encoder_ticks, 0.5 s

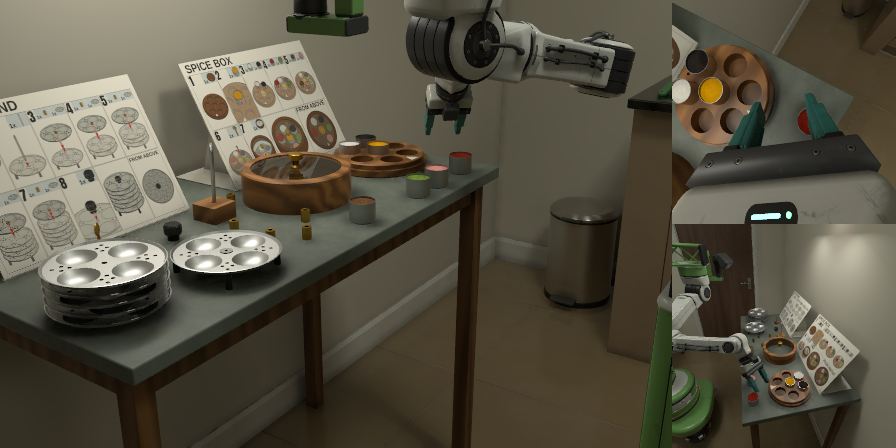R joints 113 77 -89 94 -125 60 38, 634 -538 103, 39 -48 -79, -78 -63 -1, 57. Torso joints 423. Base. Camera -216 1054 546, 55 -76 -35, -81 -58 -2
3329,2924,1036,3122,624,2735,2485,57,423,0,0,2048

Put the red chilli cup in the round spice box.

3360,2903,1021,3137,553,2776,2590,57,423,0,0,2048
